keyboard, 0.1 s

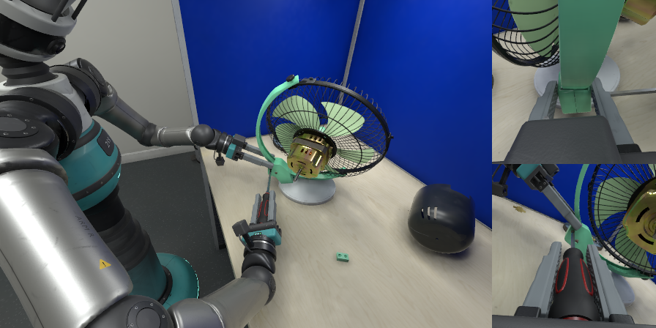R 39 426 442, 14 -6 99, 90 -41 -15, 30. L 65 417 598, 93 35 -15, -16 1 -99, 38. Camera 507, -2 58 81, 100 3 0

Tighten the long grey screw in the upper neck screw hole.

R> d1 w3 x30 L> s1 x12
